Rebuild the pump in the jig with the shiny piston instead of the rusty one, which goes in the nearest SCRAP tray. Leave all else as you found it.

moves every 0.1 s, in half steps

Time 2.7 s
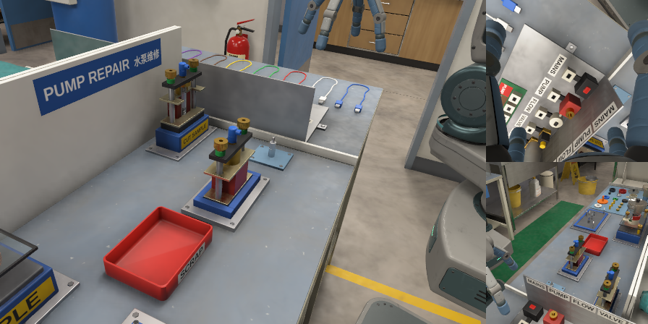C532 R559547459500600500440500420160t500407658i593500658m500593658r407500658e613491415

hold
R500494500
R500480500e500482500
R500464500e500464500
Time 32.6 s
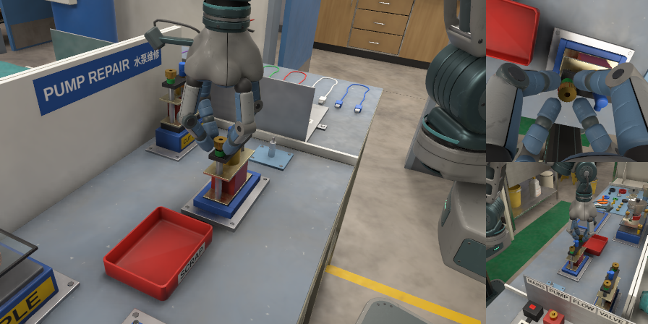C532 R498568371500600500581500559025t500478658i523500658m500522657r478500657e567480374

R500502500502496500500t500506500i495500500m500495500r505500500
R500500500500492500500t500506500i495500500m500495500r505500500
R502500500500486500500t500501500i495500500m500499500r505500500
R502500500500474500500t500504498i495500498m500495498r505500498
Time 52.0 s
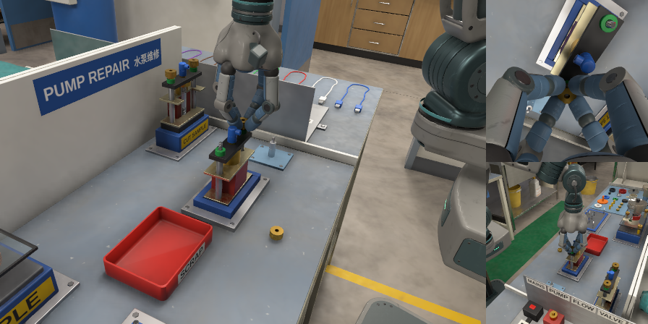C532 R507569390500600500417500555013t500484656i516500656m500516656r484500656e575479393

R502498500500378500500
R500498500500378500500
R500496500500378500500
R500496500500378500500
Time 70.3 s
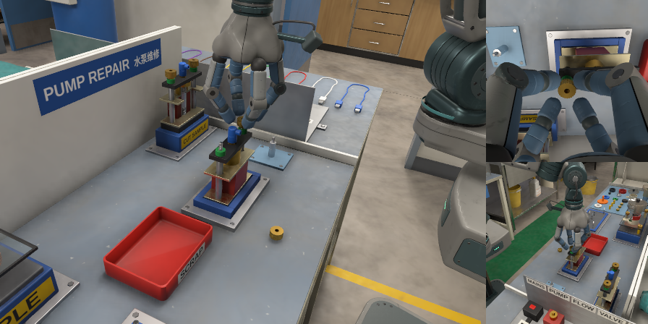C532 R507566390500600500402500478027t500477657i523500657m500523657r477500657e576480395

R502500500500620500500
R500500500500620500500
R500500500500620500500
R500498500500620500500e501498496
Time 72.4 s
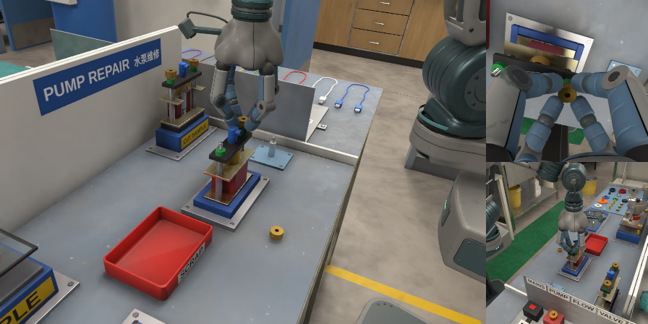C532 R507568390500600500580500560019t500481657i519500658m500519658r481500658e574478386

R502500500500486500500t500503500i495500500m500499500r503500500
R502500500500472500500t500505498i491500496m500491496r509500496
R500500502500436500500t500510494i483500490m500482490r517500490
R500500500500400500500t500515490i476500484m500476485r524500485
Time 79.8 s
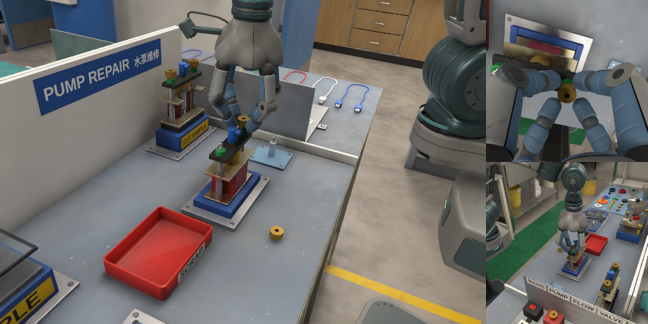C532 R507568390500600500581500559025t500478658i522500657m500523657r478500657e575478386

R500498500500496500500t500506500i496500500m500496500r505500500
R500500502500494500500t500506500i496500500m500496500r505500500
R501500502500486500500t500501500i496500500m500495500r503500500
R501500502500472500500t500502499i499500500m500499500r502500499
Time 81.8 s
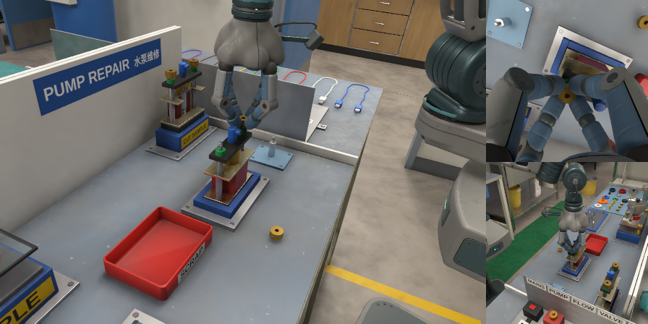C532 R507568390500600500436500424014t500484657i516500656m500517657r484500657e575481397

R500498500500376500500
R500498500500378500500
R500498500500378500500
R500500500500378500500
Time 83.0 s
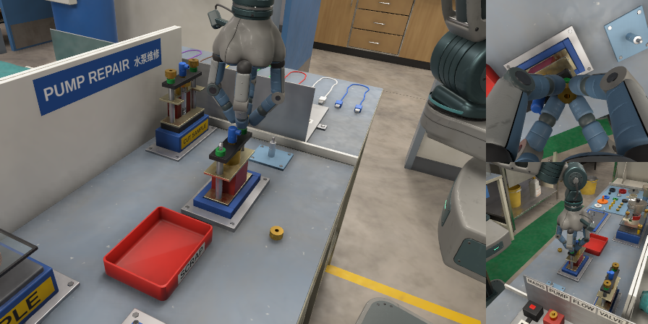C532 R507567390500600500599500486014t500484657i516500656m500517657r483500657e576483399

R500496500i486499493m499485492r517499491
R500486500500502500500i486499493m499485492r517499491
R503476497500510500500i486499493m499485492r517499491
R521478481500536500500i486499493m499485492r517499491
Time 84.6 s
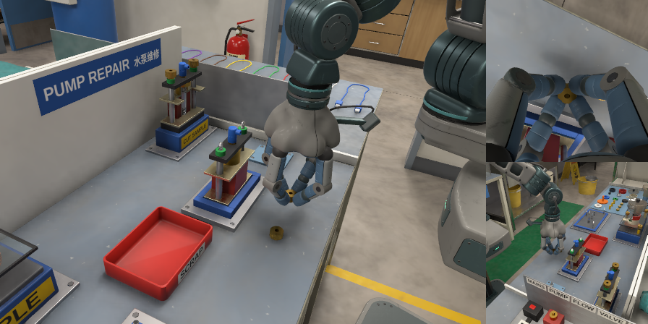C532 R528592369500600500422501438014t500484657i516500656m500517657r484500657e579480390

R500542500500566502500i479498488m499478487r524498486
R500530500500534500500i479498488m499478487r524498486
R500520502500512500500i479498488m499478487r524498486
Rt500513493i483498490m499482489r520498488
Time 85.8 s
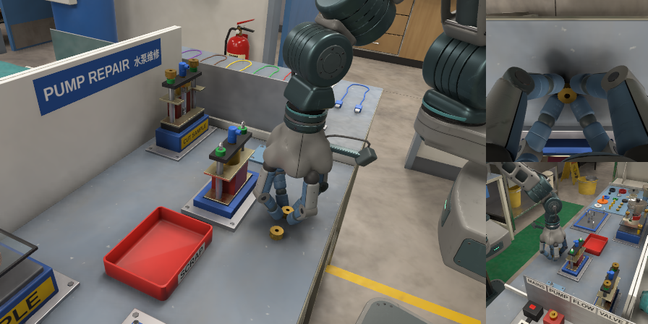C532 R528599369500600500406500465018t500482658i519500657m500519657r481500658e574482388

Rt500482499i518500500m500518500r483500499
Rt500475499i519500501m500518501r481500500
Rt500479499r486500500
Rt500494500i506500500m500506500
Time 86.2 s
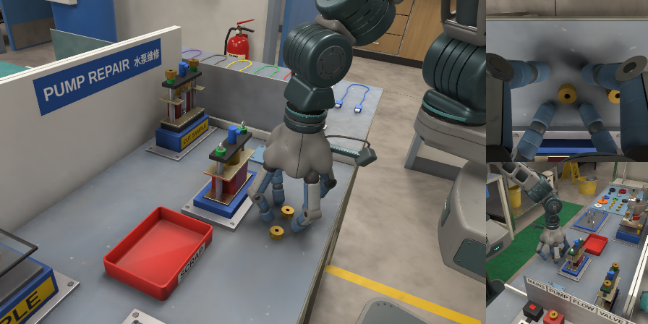C532 R528599369500600500406500465058t500458657i536500658m500536658r464500658e574482388

Rt500503501i503500500
Ri501500500
hold
Rt500501500
hold
R500496500
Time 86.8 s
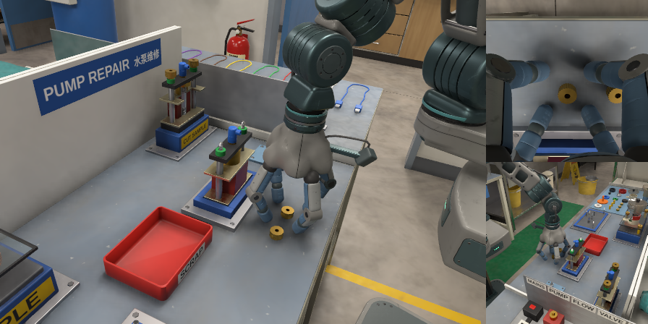C532 R528599369500600500406500465058t500461658i538500657m500538657r462500658e574482388

R500484500
R500466500
R498440501
R493418504
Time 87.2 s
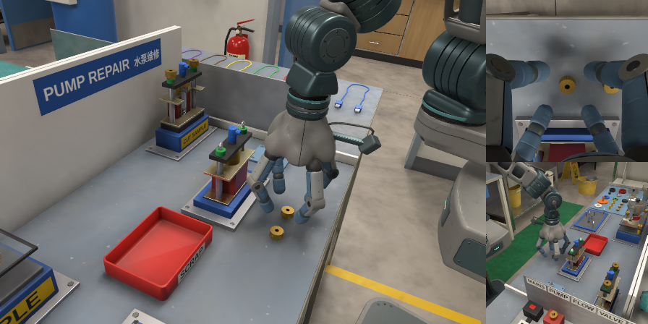C532 R528592369500600500406500465058t500461658i538500657m500538657r462500658e579480390

R484404508
R470400513
R452408521
R439422528
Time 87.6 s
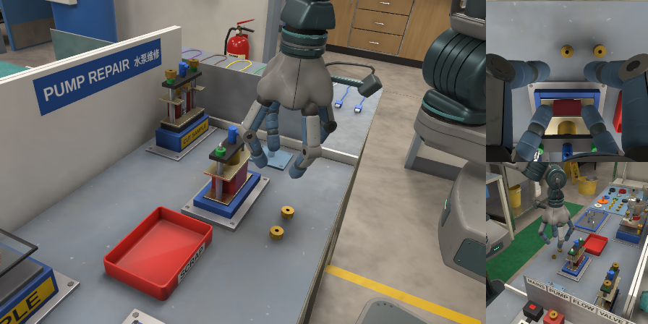C532 R522572372499600500406499465058t500461658i538500657m500538657r462500658e585478393

R431444530
R431466530
R439482528500498500500
R451492523
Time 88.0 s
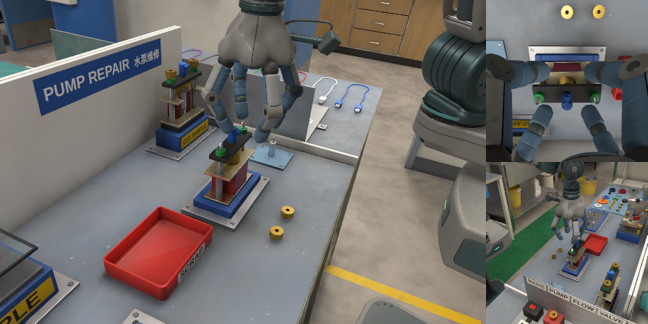C532 R508563378500600500407500464058t500461658i538500657m500538657r462500658e577480392

R465496516
R477500509
R488500505
hold
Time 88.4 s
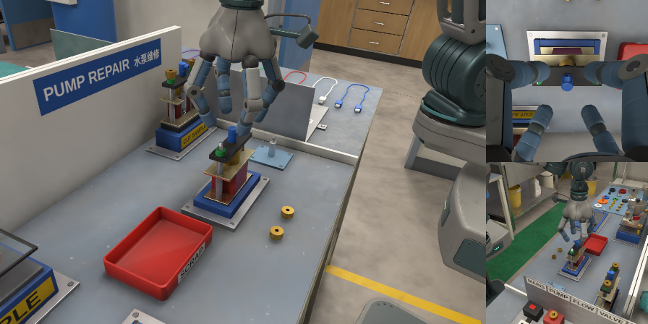C532 R503563381500600500407500464058t500461658i538500657m500538657r462500658e572481392

hold
hold
R500510500
R500520500
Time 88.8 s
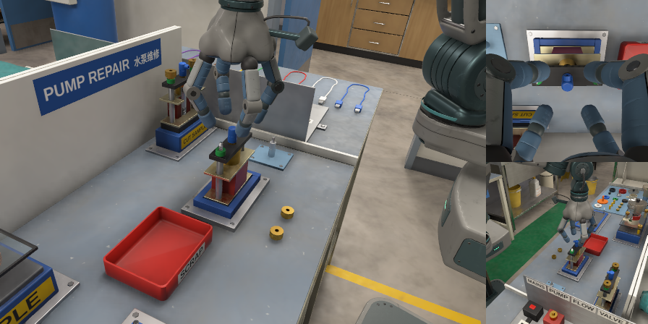C532 R503564381500600500407500464058t500461658i538500657m500538657r462500658e572481392

R500532500
R502540500
R502540500
R500532500
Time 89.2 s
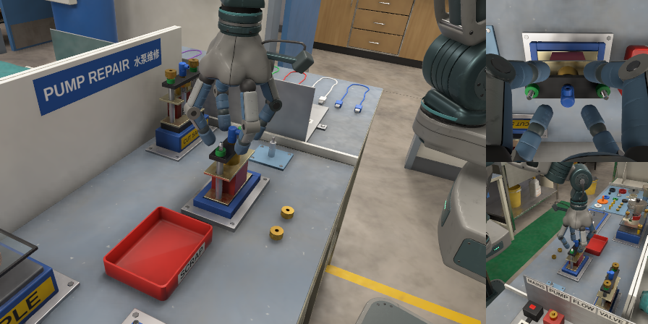C532 R503572381500600500407500464058t500461658i538500657m500538657r462500658e570482392

R500522500
R500516500
hold
hold
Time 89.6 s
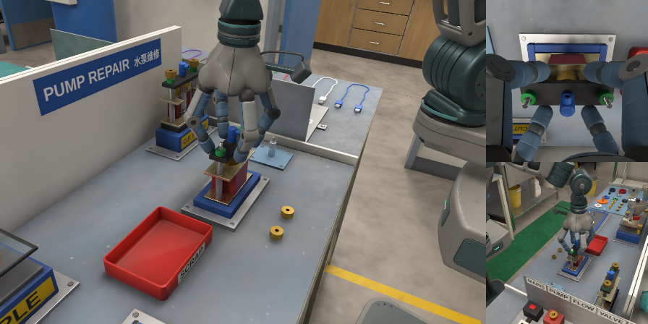C532 R503575381500600500407500464058t500461658i538500657m500538657r462500658e569483392

hold
Rt500506500i495500500m500495500r505500500
hold
Rt500506500i495500500m500495500r505500500
Rt500506500i495500500m500495500r505500500
Rt500501500i495500500m500495500r501500500
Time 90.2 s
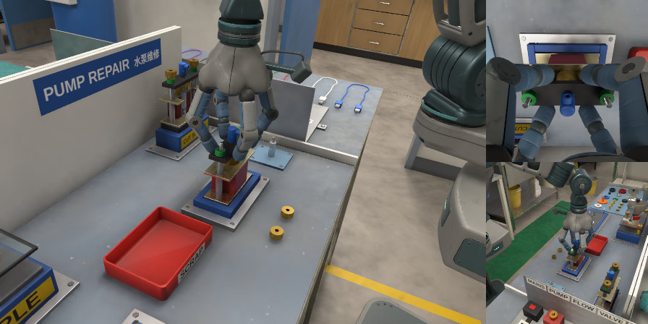C532 R503575381500600500407500464046t500468658i533500658m500533658r467500658e569483392

Rt500504498i496500498m500496498r505500498
Rt500509496i488500495m500488495r513500495
Rt500514494i481500491m500481491r521500491
R500492500t500514494i479500491m500479491r522500491
R500478500i481500492
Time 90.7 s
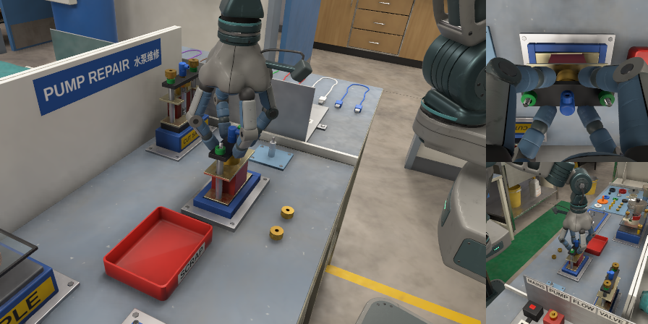C532 R503574381500600500407500464042t500470657i530500656m500531656r469500657e569483392

R500452500
R500424500
R518424509i481500492e533488515
R553452526
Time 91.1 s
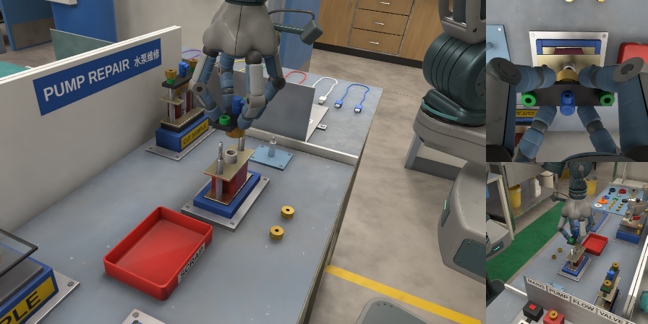C532 R505560382500600500407500464042t500470657i530500656m500531656r469500657e574481393

R584480544
R595492548
R597502549
R599512551
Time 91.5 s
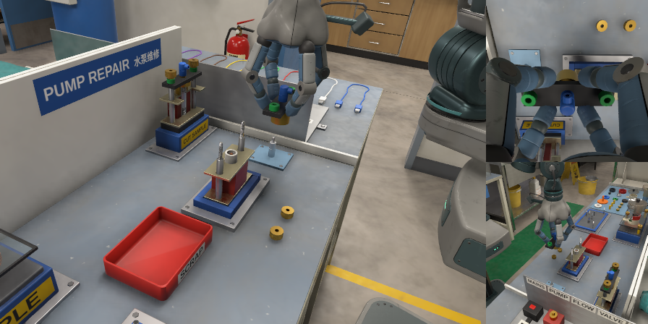C532 R525560392499600500407499464042t500470657i530500656m500531656r469500657e593477400

R593528548
R584546542
R572566534
R555584528
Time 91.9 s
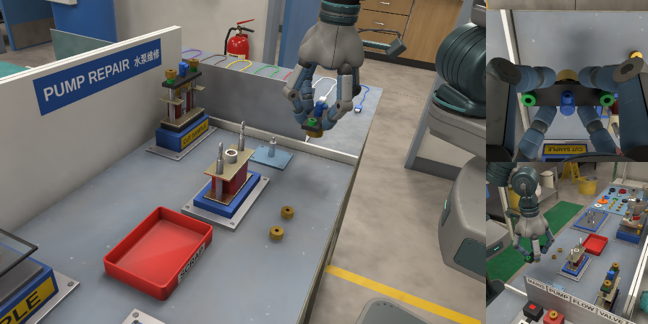C532 R542571401499600500407499464042t500470657i530500656m500531656r469500657e607476405

R534590519
R520586511
R511574505
R506560501e460508504
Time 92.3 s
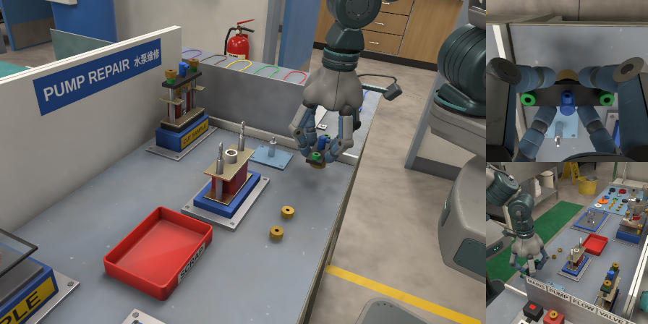C532 R546589403500600500407500464042t500470657i530500656m500531656r469500657e602476406

R500544500e468508506
R500530500
R500516500
hold
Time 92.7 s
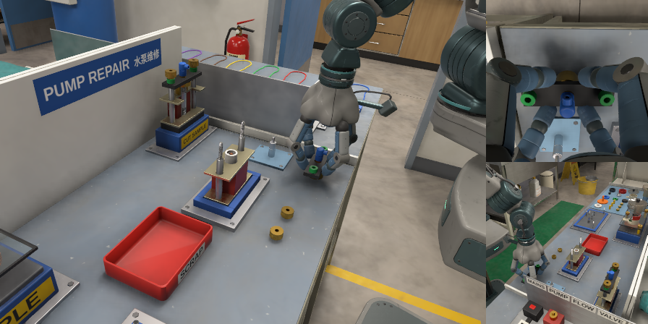C532 R546595403500600500407500464042t500470657i530500656m500531656r469500657e596477407

hold
R500502500t500510497i486500495m499485495r516500494
Rt500503499i495500498m500495498r505500498
Rt500499500i501500500m500501500r499500500
Rt500497500i503500500m500503500r497500500
Rt500495500i505500500m500505500r495500500
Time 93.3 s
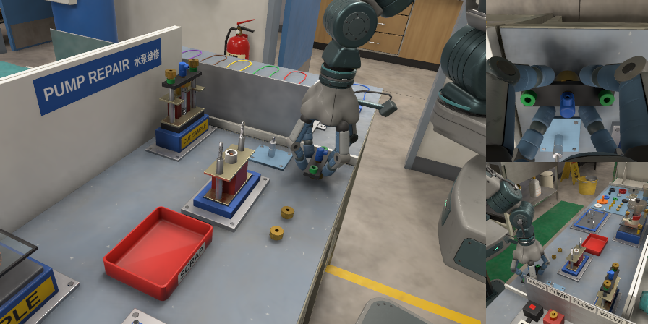C532 R546595403500600500407500464047t500467657i533500657m500534657r466500657e596477407

Rt500491500i508500500m500508500r492500500
Ri508500500m500508500r493500500
Ri504500500m500504500r496500500
Rt500499500r499500500
Ri500500501m500499501
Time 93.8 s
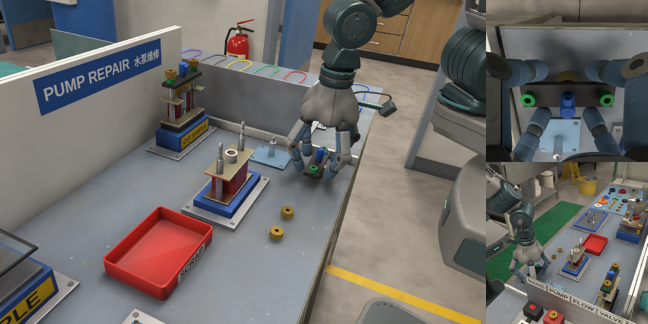C532 R546595403500600500407500464063t500459657i540500657m500541657r459500657e596478407

R500496500
R500482500
R500464500
R500438500
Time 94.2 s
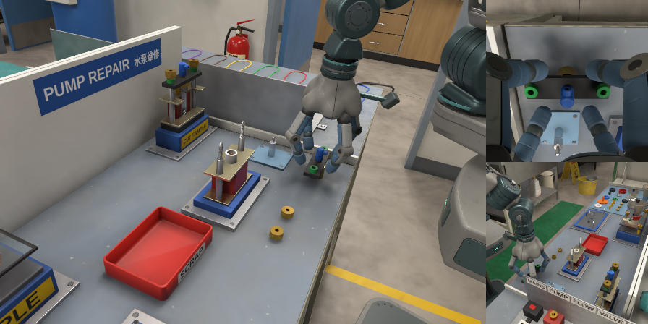C532 R546589403500600500407500464062t500459657i541500658m500540658r459500657e599477407

R496416499
R483402492
R465404483
R438422468
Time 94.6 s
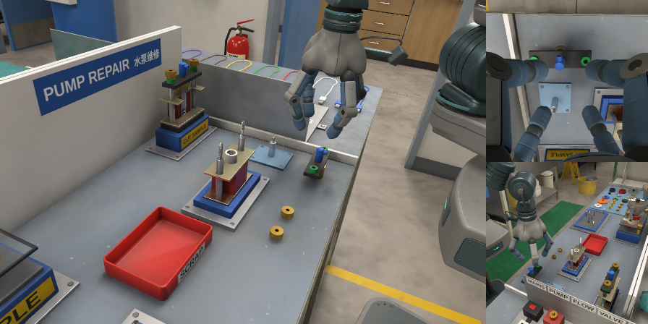C532 R541570401499600500407499464062t500459657i541500658m500540658r459500657e608476407

R417446459
R405470452
R400484448
R400494448
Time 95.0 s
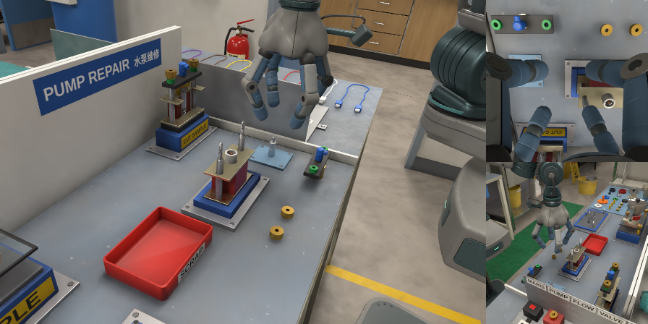C532 R521563390500600500407500464062t500459657i541500658m500540658r459500657e592477401

R401500449
R410502455
R423504460
R454520476500502502500
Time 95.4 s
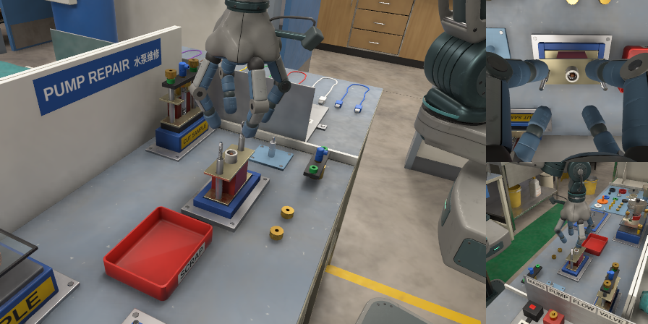C532 R504564381501600500407501464062t500459657i541500658m500540658r459500657e574481394

R482538491
R498538501
R501526502
R502512500
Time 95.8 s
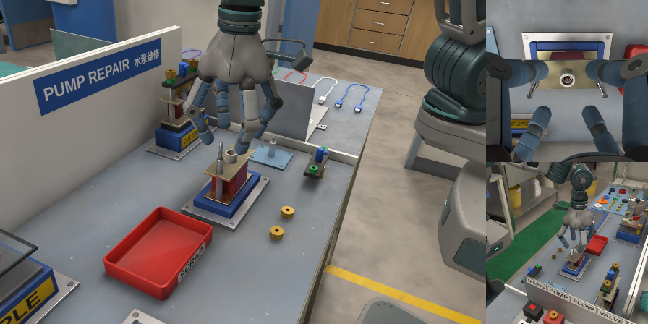C532 R503571381500600500406500465062t500459657i541500658m500540658r459500657e570483393

hold
hold
R500502500t500505501i493500500m500493500r505500501
R500504500t500511501i487500500m500487500r511500501
R500506500t500511500i487500500m500487500r512500500
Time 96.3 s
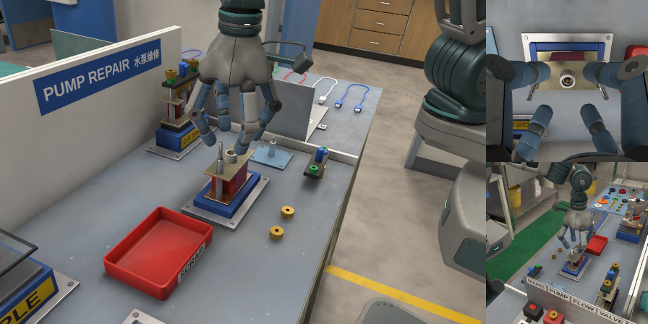C532 R503572381500600500406500465051t500464658i535500658m500534658r464500658e570483393

R500506498t500506500i494500500m500494500r508500500
R500506498t500506500i495500500m500496500r506500500
R500506500t500503499i495500498m500495498r504500498
R500512500t500508497i488500495m500488495r511500495
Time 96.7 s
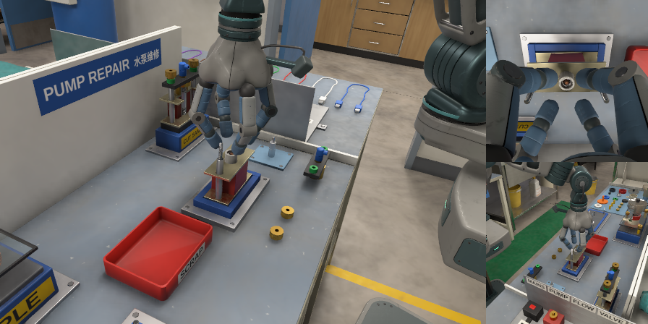C532 R503573381500600500406500465034t500473658i526500657m500526658r473500657e570483393

R500520500t500501500i499500500m500499500r502500500
R500526500
R500526500i505500502m500505502
R502522500
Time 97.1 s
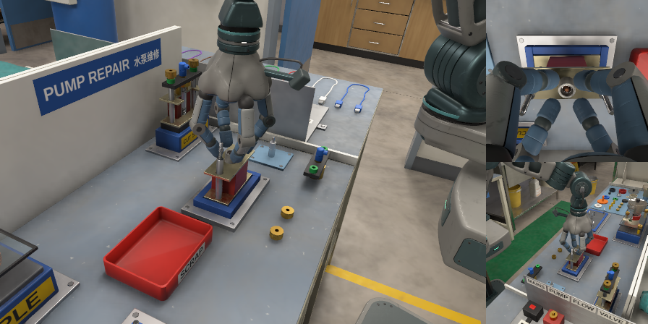C532 R503578381500600500406500465030t500475657i524500657m500524657r475500657e568484393

R500514500
R500508500
R500502500
hold
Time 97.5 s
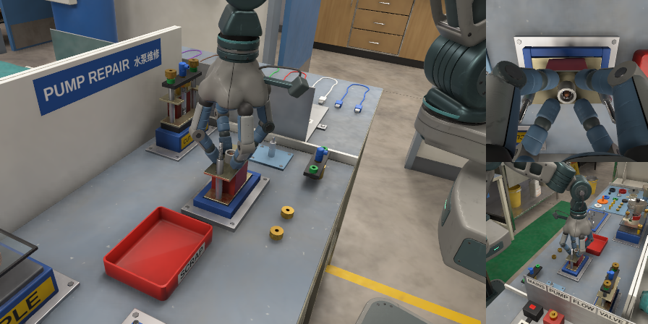C532 R503580381500600500406500465032t500475657i525500657m500525657r475500657e567485393

hold
Rt500505500i496500500m500496500r505500500
hold
Rt500505500i496500500m500496500r505500500
Rt500505500i496500500m500495500r505500500
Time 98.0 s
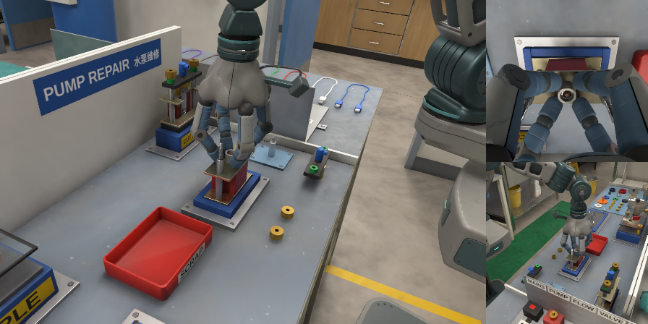C532 R503580381500600500406500465023t500479657i522500657m500522657r479500657e567485393

Rt500505500i496500500r505500500
Rt500505500i496500500m500495500r505500500
Rt500500499i495500500m500499500r500500499
Rt500504498i495500498m500495498r506500497
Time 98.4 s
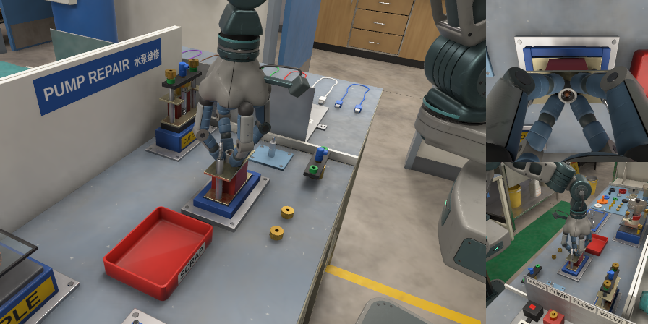C532 R503580381500600500406500465018t500482658i518500658m500519658r482500658e567485393

Rt500509495i488500493m500487493r514500492
Rt500511495i486500492m500485492r517500492
R500492500
R500480500
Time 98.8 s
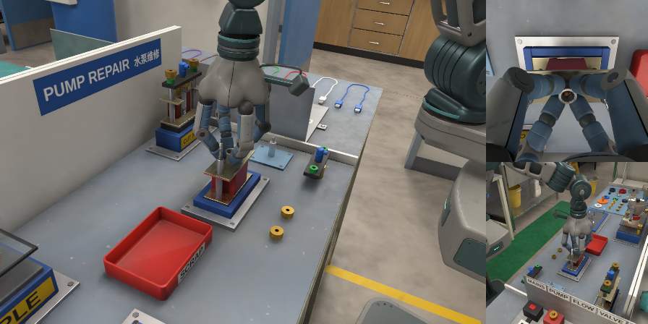C532 R503579381500600500406500465015t500484657i517500657m500518657r483500657e568485393

R500460500r515500492
R500436500
R500416500
R500404500t500510495i486500492m500485492r516500492
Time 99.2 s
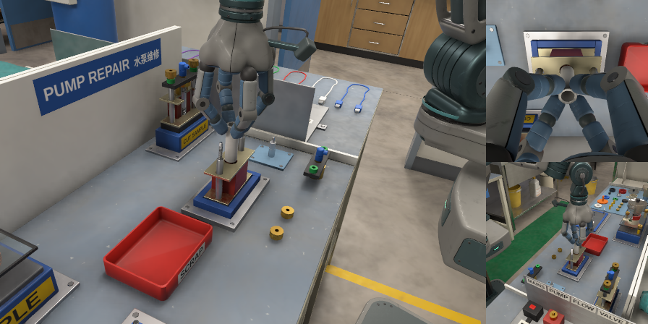C532 R503564381500600500406499465015t500484657i517500657m500518657r483500657e571482393

R522420503t500511494i484500491m500483490r518500490
R558456506t500513493i482500490m500481489r520500489
R588488510i481500489m500480489r521500488
R598502512
